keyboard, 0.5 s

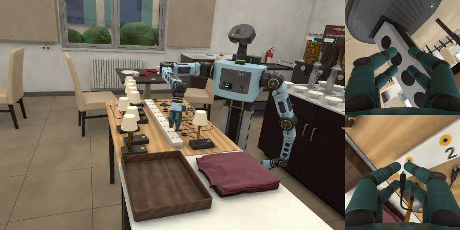R 49 559 1291, -6 95 -31, 30 32 90, 4, tips 19 -10 131, 19 10 131, -19 11 132, -19 -12 132. L 689 988 1579, -61 63 48, -79 -53 -30, 17, tips 19 17 131, 19 -17 131, -19 -16 131, -19 17 131. Base. Camera 1465, 2 36 93, 100 -7 0

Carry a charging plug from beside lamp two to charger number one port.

R> a7 f10 i1 e7 l17 middle 0 -1 0 ring 0 1 -1
